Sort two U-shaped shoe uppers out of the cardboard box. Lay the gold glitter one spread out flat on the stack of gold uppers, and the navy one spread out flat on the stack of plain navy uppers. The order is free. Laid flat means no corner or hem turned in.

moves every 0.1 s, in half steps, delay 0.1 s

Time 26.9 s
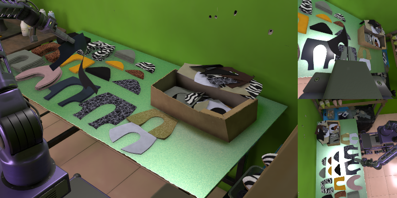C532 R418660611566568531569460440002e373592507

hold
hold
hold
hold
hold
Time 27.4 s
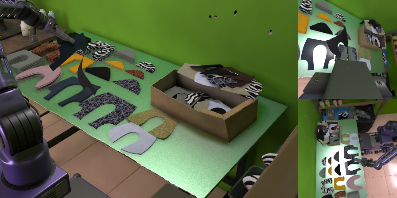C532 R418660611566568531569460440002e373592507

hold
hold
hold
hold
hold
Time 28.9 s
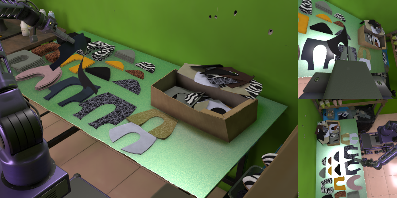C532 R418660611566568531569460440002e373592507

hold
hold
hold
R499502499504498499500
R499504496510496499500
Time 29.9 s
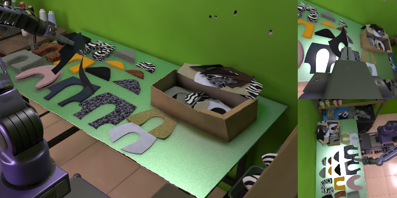C532 R417662609564560547573470439002e367589499

R494506492525494500500
R499504493520496500500
R500504494514498500500
hold
R500500500503500500500
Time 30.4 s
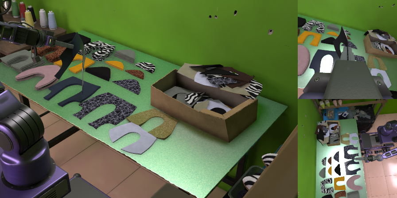C532 R417664607562548562576484437002e352596492

hold
hold
hold
hold
hold
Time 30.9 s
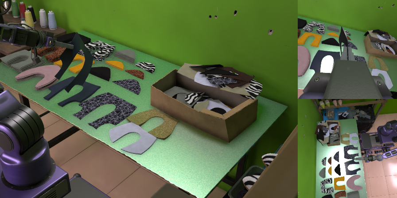C532 R417663607562548563576484437002e352596492

hold
hold
hold
hold
hold
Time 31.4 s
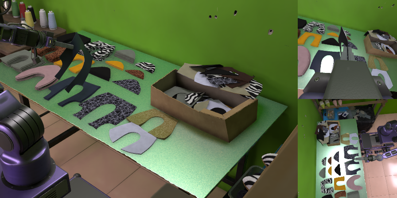C532 R417663607562548563576484437002e352596492

hold
hold
hold
hold
hold
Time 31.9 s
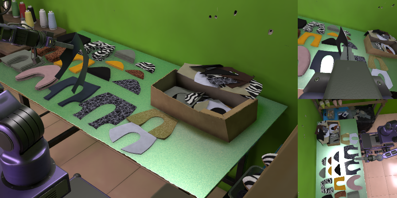C532 R417663607562548563576484437002e352596492

hold
hold
R500506500496504499500
R500512503490508499500
R500518506487512499500
R500526506482516499500
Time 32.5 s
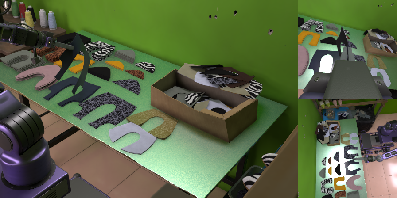C532 R417665608565550558573480435002e355596496

R500536506479520499500
R499544507477520500500
R493562513482516504500
R489578520487508507500
R477580534493500513500
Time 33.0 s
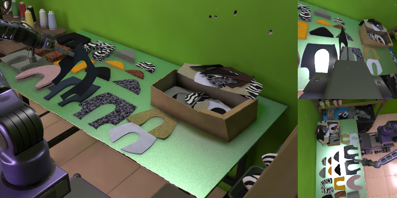C532 R416676610572558538563469429002e360601507

R469576545497494517500
R463570554499492518500
R460566559499492518500
R460566559497490520500
R462566555497490520500
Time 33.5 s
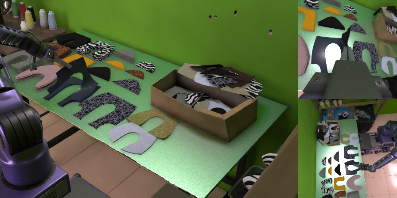C532 R407697622561570537569475433002e365613520

R462566555497490520500
R463566554496490518500
R472556545496490516500
R476548535497492514500
R480542528499492513500
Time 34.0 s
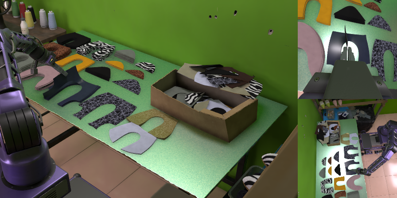C532 R397716638544581538579485440002e377630534

R483540525499492510500
R486536523497494508500
R487530518497496508500
R493516510
R499504504
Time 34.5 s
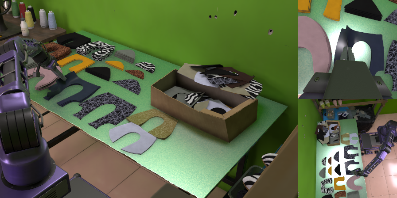C532 R393725643535585538583491445002e382640537

hold
hold
hold
hold
R500500500500498500540
R500500500500498500540
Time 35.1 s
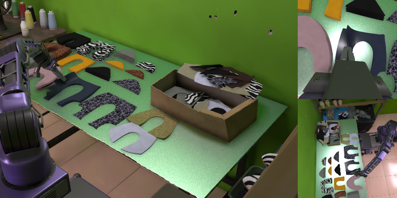C532 R393725644535585539583491445008e382640538

R500500500500500500540
R500502500500500500540
R500502500500500500535
hold
hold
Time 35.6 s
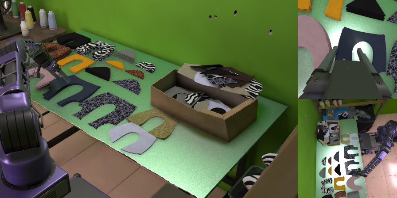C532 R393725644535585539583491445071e382640538

hold
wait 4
R497492497
R490480493
R483466489
R482456484
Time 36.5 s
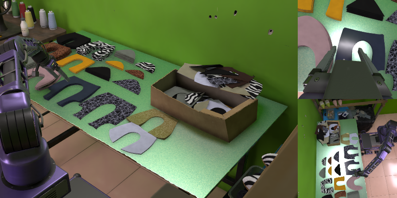C532 R391723643535585539583491445071e381638537

R480444480
R479428476
R479418473
R479418473
R482432476
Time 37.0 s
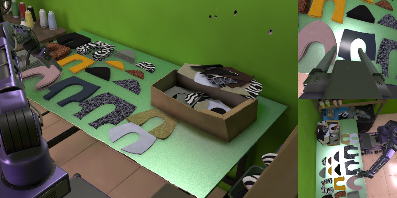C532 R385704636535585539583491445071e377622531

R487450482
R493470490
hold
R500500500
hold
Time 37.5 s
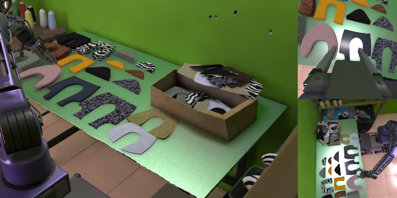C532 R383694633535585539583491445071e375613526

hold
hold
hold
hold
hold
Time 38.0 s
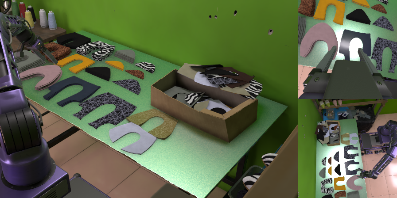C532 R383694633535585539583491445071e375613526

hold
hold
hold
hold
hold
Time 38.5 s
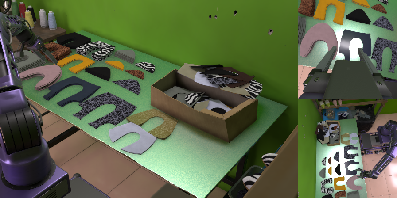C532 R383694633535585539583491445071e375613526

done
